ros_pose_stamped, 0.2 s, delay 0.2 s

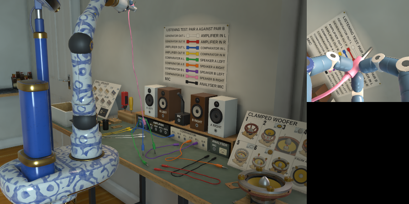R 445 164 805, 94 33 -9, 32 -81 49, 12, tips 0 -17 132, 9 5 132, -14 7 132. Base. Camera -591 -1249 642, 63 75 -20, 77 -64 0
pose: {position: {x: 0.4455, y: 0.1643, z: 0.8049}, orientation: {x: 0.671, y: 0.305, z: 0.673, w: 0.063}}
gripper: {position: 0.0121}
thumb: {thumb_x: 0.0000, thumb_y: -0.0166, thumb_z: 0.1317}
index: {index_x: 0.0091, index_y: 0.0051, index_z: 0.1317}
middle: {middle_x: -0.0135, middle_y: 0.0071, middle_z: 0.1317}
base: {forward: 0.0000, left: 0.0000, turn_left: 0.000}

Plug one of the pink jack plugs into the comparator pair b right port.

pose: {position: {x: 0.4433, y: 0.1641, z: 0.8164}, orientation: {x: 0.669, y: 0.304, z: 0.675, w: 0.064}}
gripper: {position: 0.0000}
thumb: {thumb_x: 0.0000, thumb_y: -0.0120, thumb_z: 0.1290}
index: {index_x: 0.0082, index_y: 0.0047, index_z: 0.1314}
middle: {middle_x: -0.0078, middle_y: 0.0009, middle_z: 0.1264}
base: {forward: 0.0001, left: 0.0000, turn_left: 0.000}
